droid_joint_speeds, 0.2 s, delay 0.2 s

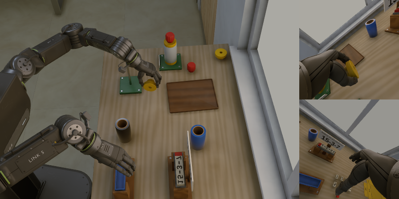R joints 137 32 -117 96 97 -68 61, 557 -114 305, 0 0 -100, 100 0 0, 81, tips 13 -10 103, 18 89 104, 3 90 105, -11 90 102, -24 88 86. L joints 46 71 -35 109 62 -73 43, 533 357 117, 2 -14 -99, -99 -16 0, 47, tips 12 -14 104, 20 -75 107, 6 -72 106, -9 -36 47, -18 -35 43. Torso joints 621. Base. Camera 827 -567 1239, -19 59 -78, 97 22 -7

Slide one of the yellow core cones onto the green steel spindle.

[0.00, 0.00, 0.00, 0.00, 0.00, 0.00, 0.00, 0.00, 0.000, 0.000, 0.000, 0.000, 0.000, 0.000, 0.000, 0.000, 0.000, 0.000, 0.000, 0.000, 0.000, 0.000, 0.000, 0.08, -0.04, -0.24, 0.05, -0.38, -0.06, -0.40, 0.60, 0.000, 0.000, 0.000, 0.000, 0.000, 0.000, 0.000, 0.000, 0.000, 0.000, 0.000, 0.000, 0.000, 0.000, 0.000, 0.000, 0.000, 0.000, 0.00]
